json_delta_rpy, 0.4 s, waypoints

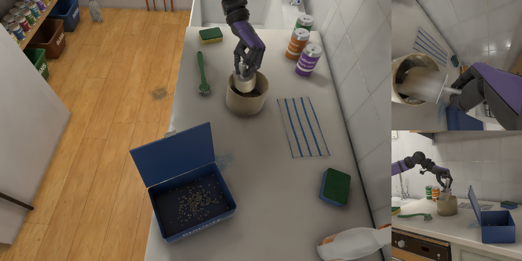R 502 420 183, 50 -22 -84, 45 89 4, 9, tips 13 34 122, 23 58 122, 6 58 122, -8 29 64, -17 31 57. Base. Camera 1048 345 710, -53 -7 -85, -10 99 -3

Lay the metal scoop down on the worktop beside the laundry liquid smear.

{"arm": {"position": {"x": -20.5, "y": -7.9, "z": 3.3}, "rotation": {"roll": -6.3, "pitch": -11.4, "yaw": -10.9}, "grip": 0.00, "thumb": {"thumb_x": 2.5, "thumb_y": 20.9, "thumb_z": -9.0}, "index": {"index_x": -1.0, "index_y": -8.4, "index_z": -2.6}, "middle": {"middle_x": -0.4, "middle_y": -6.9, "middle_z": -3.1}, "ring": {"ring_x": 0.4, "ring_y": 0.1, "ring_z": -0.6}, "little": {"little_x": 1.0, "little_y": -0.4, "little_z": 1.4}}, "base": {"forward": 0.2, "left": 0.0, "turn_left": 0.0}}
